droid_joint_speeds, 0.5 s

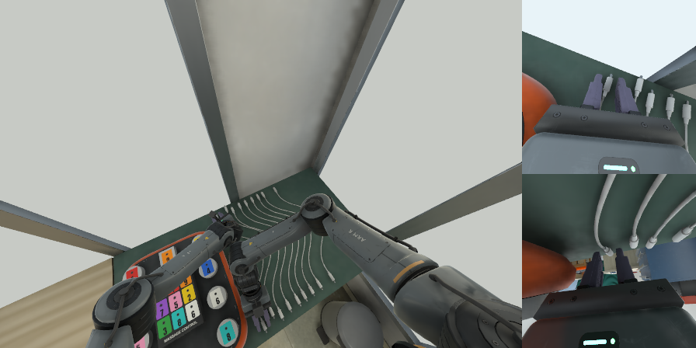R joints 56 10 -109 87 -69 14 -8, 152 -3 854, -72 8 -69, -12 -99 0, 26. L joints 60 1 -112 59 -28 -60 -37, 602 10 852, 75 17 -64, 22 -98 0, 26. Torso joints 548. Base. Camera 224 -33 1670, 51 -27 -82, -46 -89 0

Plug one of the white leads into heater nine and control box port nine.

[-0.01, -0.01, -0.01, -0.03, 0.02, -0.01, -0.03, 1.00, -0.01, -0.01, -0.04, -0.03, 0.04, 0.03, -0.01, 1.00, -0.001, 0.000, 0.000, 0.000]
